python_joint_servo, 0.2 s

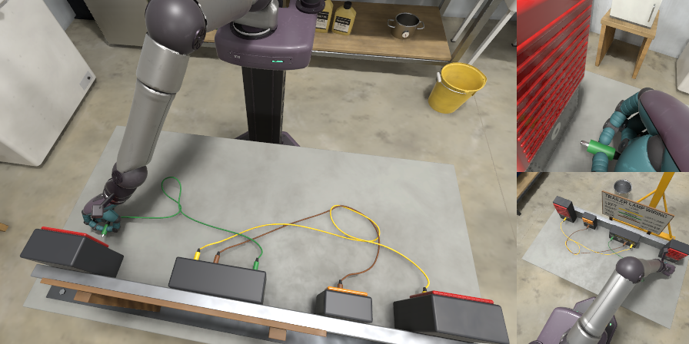R joints 10 73 -19 72 104 -13 -22, 669 -312 31, 44 1 -90, 3 -100 0, 3, tips 18 32 106, 19 55 108, 6 45 64, -10 43 57, -22 41 51. Torso joints 828. Base. Camera 814 176 772, -47 -12 -87, -19 98 -3
arm.servo_j([0.183, 1.280, -0.327, 1.260, 1.811, -0.234, -0.377])
arm.gripper.move(0.003)
arm.move_thumb(0.018, 0.032, 0.106)
arm.move_index(0.019, 0.055, 0.108)
arm.move_middle(0.006, 0.045, 0.064)
arm.move_ring(-0.010, 0.043, 0.057)
arm.move_little(-0.022, 0.041, 0.051)
torso.move(0.828)
base.move(0.000, 0.000, 0.000)

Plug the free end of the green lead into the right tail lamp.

arm.servo_j([0.185, 1.282, -0.322, 1.255, 1.813, -0.239, -0.382])
arm.gripper.move(0.000)
arm.move_thumb(0.018, 0.035, 0.105)
arm.move_index(0.019, 0.050, 0.106)
arm.move_middle(0.006, 0.044, 0.064)
arm.move_ring(-0.011, 0.043, 0.056)
arm.move_little(-0.021, 0.041, 0.051)
